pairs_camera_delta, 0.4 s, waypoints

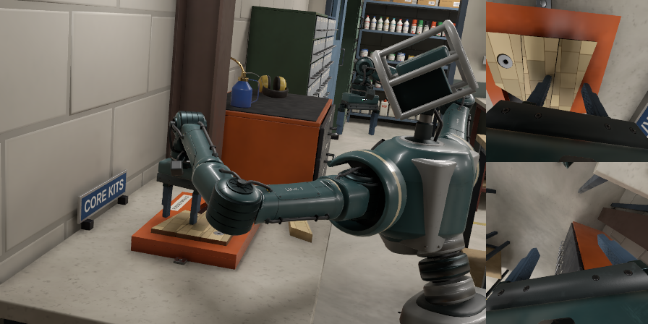R 367 -101 1877, -9 96 25, -93 0 -36, 110. L -143 121 1310, -13 96 25, -93 -20 32, 58. Base. Camera 509, 10 -96 -24

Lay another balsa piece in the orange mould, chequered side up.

R: position x=+0 y=+0 z=+0 | L: position x=+1 y=-8 z=-1 rotation rx=-0.2 ry=+0.0 rz=+0.1 grip=-1 | base forward=+0 left=+0 turn_left=+0.0
